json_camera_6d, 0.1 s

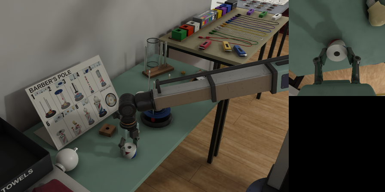R -64 222 1195, 0 82 57, 76 -37 54, 57. Base. Camera 893, 0 -83 -56
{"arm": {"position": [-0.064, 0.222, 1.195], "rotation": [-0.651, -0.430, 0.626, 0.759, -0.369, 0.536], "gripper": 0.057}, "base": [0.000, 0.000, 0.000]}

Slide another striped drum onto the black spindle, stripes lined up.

{"arm": {"position": [-0.064, 0.210, 1.187], "rotation": [-0.648, -0.431, 0.628, 0.762, -0.367, 0.533], "gripper": 0.047}, "base": [0.000, 0.000, 0.000]}
